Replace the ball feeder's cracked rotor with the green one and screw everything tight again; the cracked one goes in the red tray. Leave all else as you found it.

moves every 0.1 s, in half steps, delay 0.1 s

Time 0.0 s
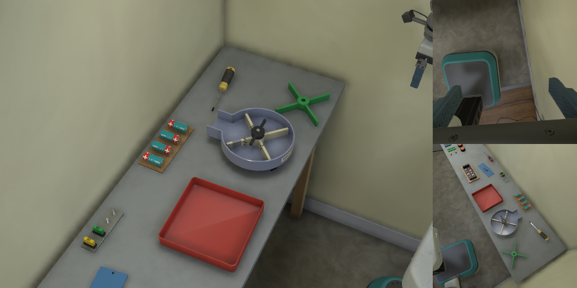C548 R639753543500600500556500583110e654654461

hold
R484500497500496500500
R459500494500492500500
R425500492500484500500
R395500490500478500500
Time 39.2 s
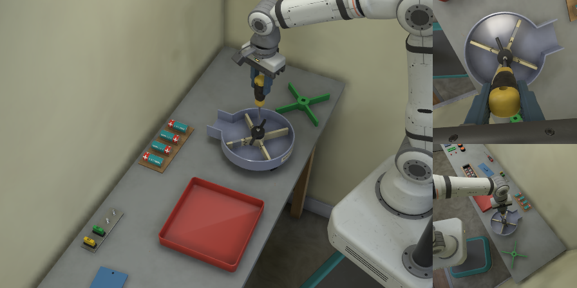C548 R525750524500600501445499584031e599654481

R499500504499630501500
R500498503501628501500
R501498504500628500500
R503500503500628500500
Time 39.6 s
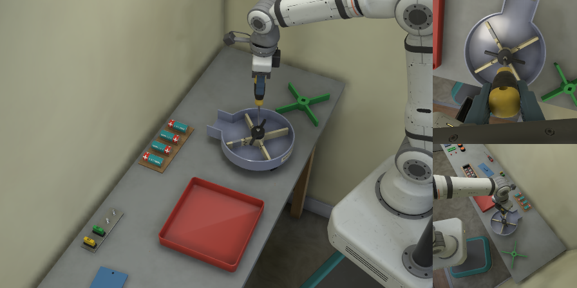C548 R525750524500600501531499595031e598654481

R503500503500630500500
R503500503501628501500
R504498501501628501500
R504498501501628501500
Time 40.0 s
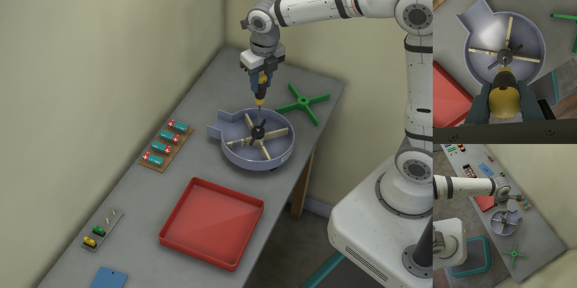C548 R525750525500600500594500535031e599654481

R503498500500630500500
R504500499500630500500
R504500499501628501500
R506500497501628501500
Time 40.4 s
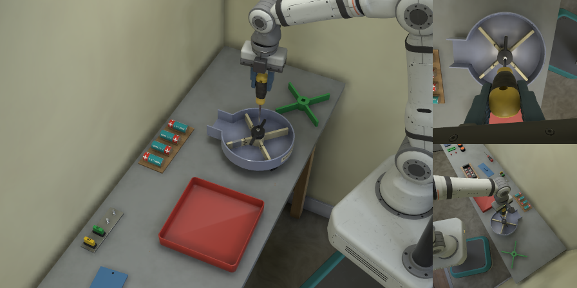C548 R526750525500600500586500448031e599654481

R504498496501628501500
R501500496501620501500
R500506497500578500500
R500512500500526500500
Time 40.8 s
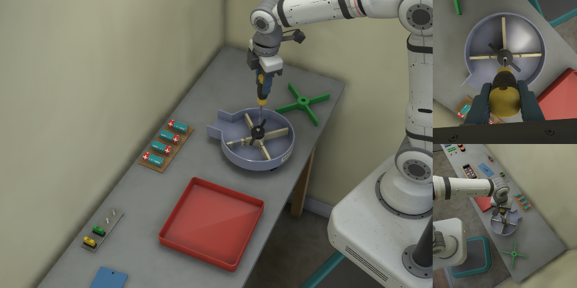C548 R526750524500600501518501402031e599654480

R500510503500458500500
R500504503500406500500
R499502504500376500500
R497502503499370499500
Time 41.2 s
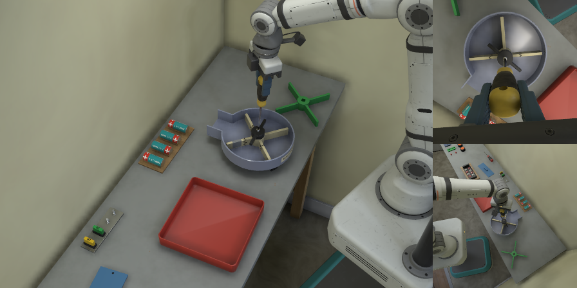C548 R526751525499600501551501414031e599654481

R497502503500370497500
R496502501501370499500
R496502501500368500500
R494502500499368499500
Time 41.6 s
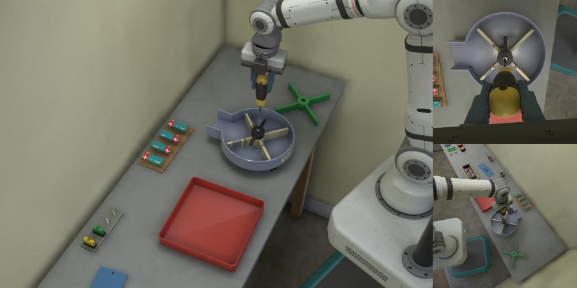C548 R526751525500600500599500486031e598654481

R496502499501370499500
R497502497501370499500
R497502497500370500500
R497502497499370499500
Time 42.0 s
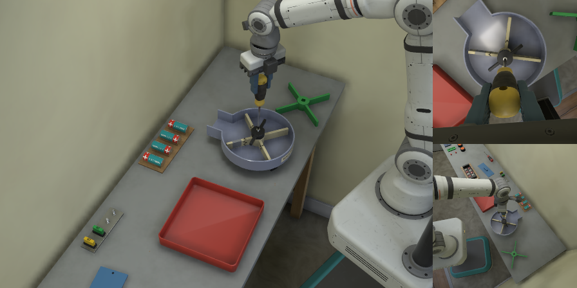C548 R525751525500600501572500569031e598654481

R499502496501370499500
R500502494500370500500
R501502496500370500500
R500502497499370499500
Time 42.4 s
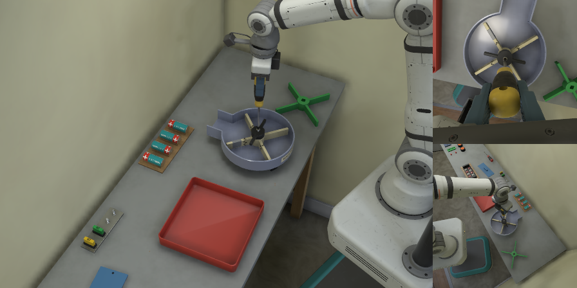C548 R525751524500600500491499600031e598654481

R501502496501370499500
R503502497500370500500
R504502499500370500500
R504502499499370499500
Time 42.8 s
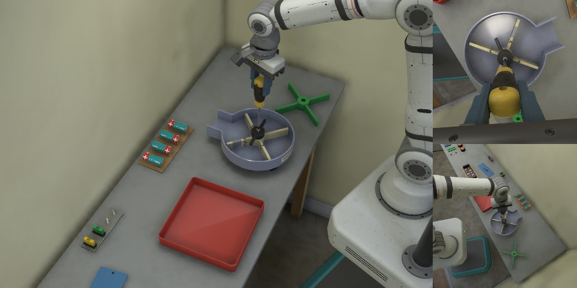C548 R525751523500600500416499555031e599654481

R504502499501370499500
R504502499500380500500
R503502500500420500500
hold
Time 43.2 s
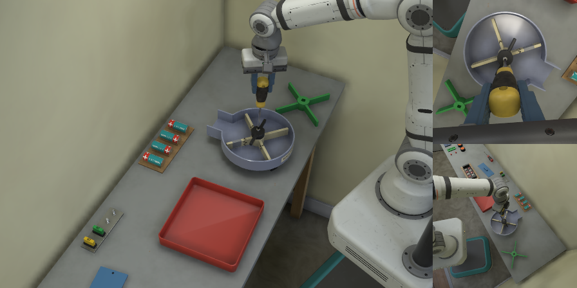C548 R526751523499600501404500474031e599654480

hold
R500502500500500500500
hold
R500498500
R500492500
R499488499500526500500
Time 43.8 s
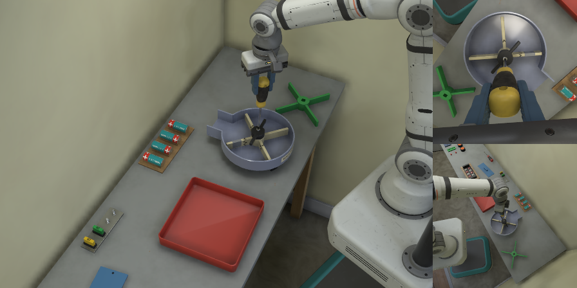C548 R526751523500600500406500467031e599654480

R497490500500570500500
R497496500500606500500
R496500501500618500500
R497500500500620500500
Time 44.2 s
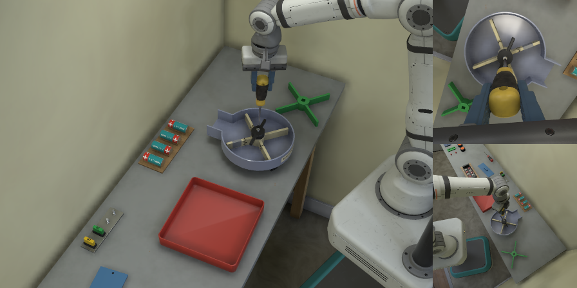C548 R525749523500600500402500518031e599654480

R496500501501620501500
R497500503501620501500
R497498503500620500500
R499498504500620500500
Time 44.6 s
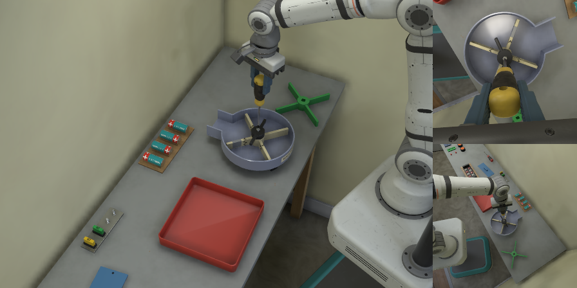C548 R525749524500600501447499585031e599654481

R499500504500622500500
R501500504501622501500
R503498503501620501500
R503498503501620501500
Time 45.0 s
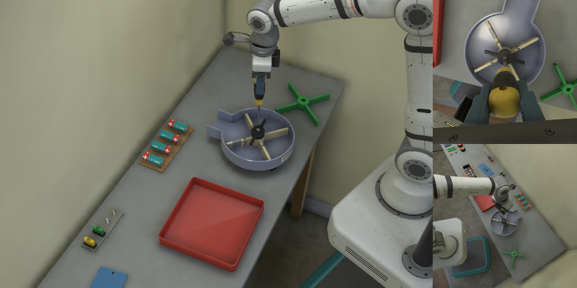C548 R524749524500600501528499596031e598654481

R503498503499620501500
R503500503499620501500
R503500503500620500500
R503504500501596501500
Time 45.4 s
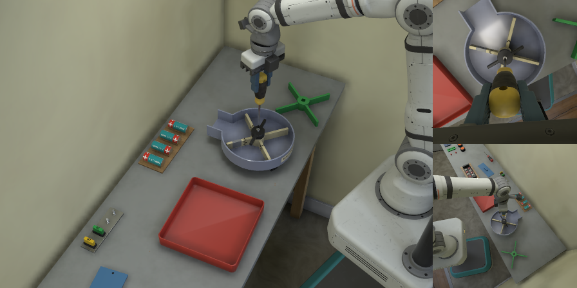C548 R525749525500600500590500543031e599654481

R501510499501552501500
R500510500500490500500
R497506500499432499500
R496502499499394499500
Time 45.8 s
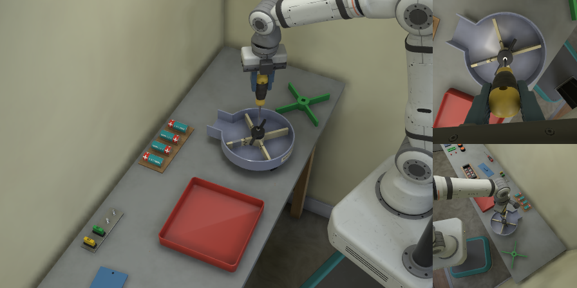C548 R525751525500600500597500523031e598654481

R497502497500380500500
R499502496500378500500
R499502496500378500500
R499502496499378499500
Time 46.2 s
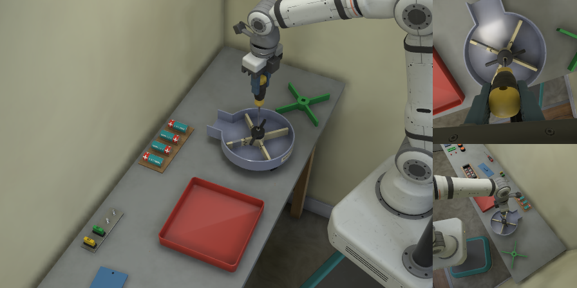C548 R525751524500600500551500586031e598654481

R499502496499378499500
R501502496500380500500
R501502496500380500500
R501502496500378500500
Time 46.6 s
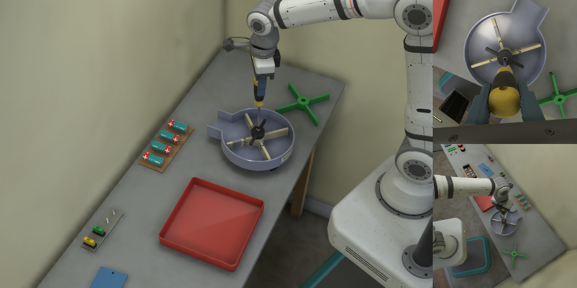C548 R525751524500600501470499595031e598654481

R503502497499378499500
R503502497499380499500
R504502499500380500500
R504502499500378500500
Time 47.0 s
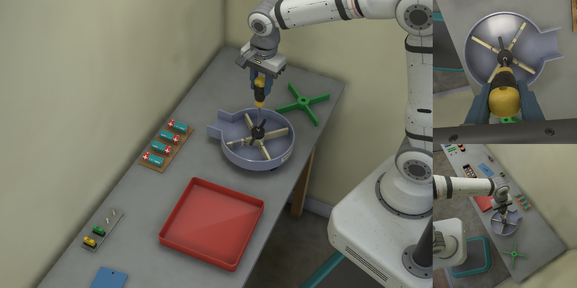C548 R525751523500600500409500541031e599654481

R504502499500378500500
R504502501499380499500
R504502501499380499500
R503500503499404499500
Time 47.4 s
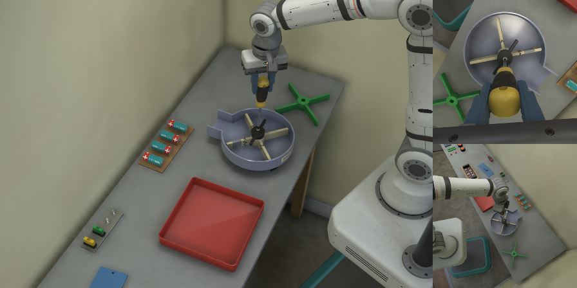C548 R526751523500600500409500459031e599654480

R503500500500450500500
R500502500500486500500
hold
hold
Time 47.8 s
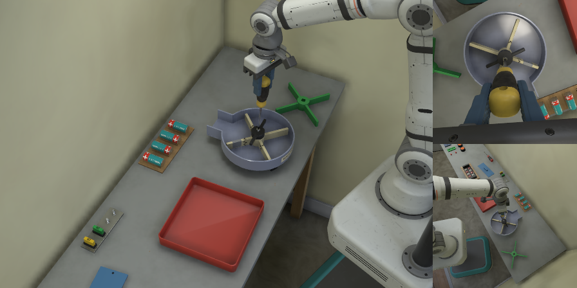C548 R526751523500600500427500432031e599654480

R500486500
R499472504500502500500
R489460525497514497500
R476464552492528494500
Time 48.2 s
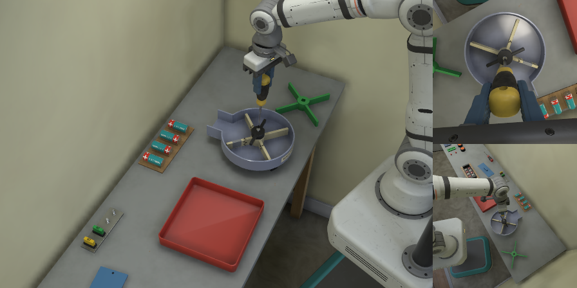C548 R526747524500600500426500432031e599654481

R457482585484546490500
R447500606480558489500
R441510617479564490500
R440510619479564493500
